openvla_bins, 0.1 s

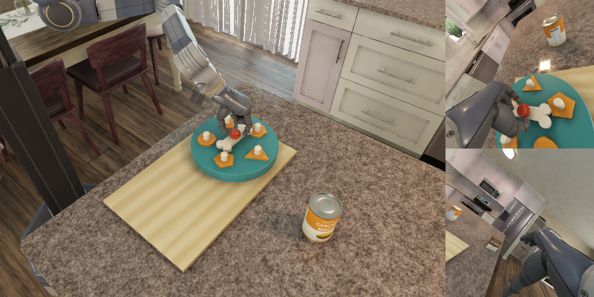R -431 58 623, 54 81 24, 59 -16 -79, 96, tips 15 -12 123, 21 106 124, 4 106 125, -13 107 122, -28 104 102. L 34 -49 941, 0 70 71, -100 -7 6, 24, tips 15 -20 124, 15 -74 126, 6 -43 74, -10 -40 66, -22 -39 59. Base. Camera 720, 0 -70 -71

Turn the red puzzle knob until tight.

128 128 128 128 128 128 255 128 128 128 128 128 128 128 128 128 128 128 128 128 128 128 128 128 128 128 100 99 62 128 128 128 128 128 128 128 128 128 128 128 128 128 128 128 128 128 128
